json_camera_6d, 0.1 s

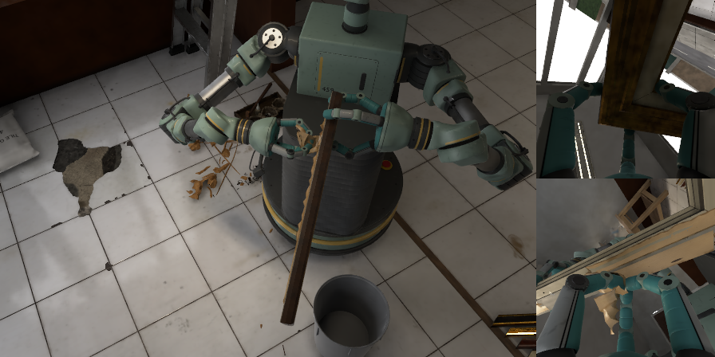R 104 -77 1109, 96 22 -16, 26 -60 76, 0, tips 0 -9 133, 4 4 134, -5 4 133. L 121 -118 901, -97 -21 15, -13 89 44, 76, tips 0 52 146, 36 -20 146, -42 -16 146. Camera 1713, -1 -59 -81
{"right": {"position": [0.104, -0.077, 1.109], "rotation": [-0.068, 0.774, 0.630, 0.261, -0.595, 0.760], "gripper": 0.000, "thumb": [0.000, -0.009, 0.133], "index": [0.004, 0.004, 0.134], "middle": [-0.005, 0.004, 0.133]}, "left": {"position": [0.121, -0.118, 0.901], "rotation": [0.226, -0.402, 0.887, -0.127, 0.891, 0.436], "gripper": 0.076, "thumb": [0.000, 0.052, 0.146], "index": [0.036, -0.020, 0.146], "middle": [-0.042, -0.016, 0.146]}}

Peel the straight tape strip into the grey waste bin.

{"right": {"position": [0.104, -0.076, 1.112], "rotation": [-0.070, 0.772, 0.632, 0.259, -0.598, 0.759], "gripper": 0.024, "thumb": [0.000, 0.013, 0.115], "index": [-0.022, -0.012, 0.102], "middle": [0.019, -0.012, 0.104]}, "left": {"position": [0.122, -0.119, 0.899], "rotation": [0.226, -0.388, 0.893, -0.130, 0.897, 0.423], "gripper": 0.061, "thumb": [0.000, 0.012, 0.135], "index": [-0.006, 0.004, 0.123], "middle": [0.007, 0.004, 0.122]}}
